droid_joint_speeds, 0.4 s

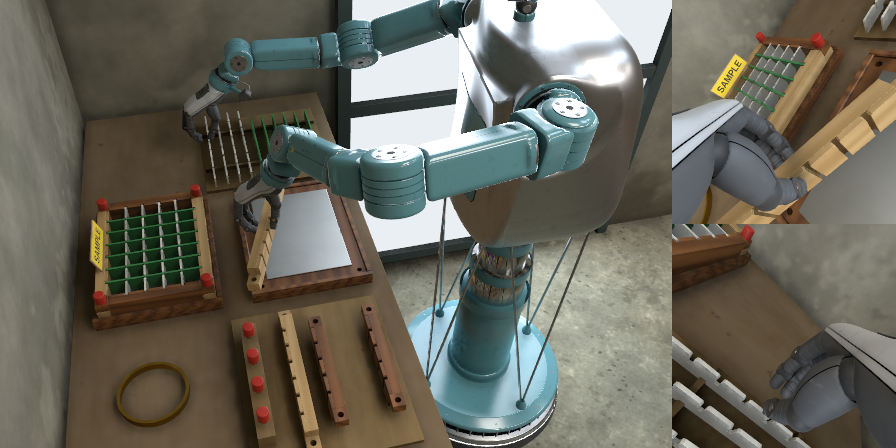R joints 63 20 -31 42 39 -55 -4, 696 -302 71, 0 0 -100, 99 13 0, 12, tips 15 33 124, 21 60 125, 4 60 125. L joints 100 24 -111 90 66 -57 65, 555 87 124, -15 5 -99, -97 20 16, 19, tips 15 -30 124, 21 -64 125, 4 -64 125. Torso joints 319. Base. Camera 507 1091 1065, -7 -72 -69, -100 10 0

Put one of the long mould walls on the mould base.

[0.00, 0.00, 0.00, 0.00, 0.00, 0.00, 0.00, 0.87, 0.000, 0.000, 0.000, 0.000, 0.000, 0.000, 0.000, 0.000, 0.000, -0.12, -0.45, 0.05, -0.51, 0.03, -0.30, 0.54, 0.96, 0.000, 0.000, 0.000, 0.000, 0.000, 0.000, 0.000, 0.000, 0.000, -0.001, 0.000, 0.000, 0.000]
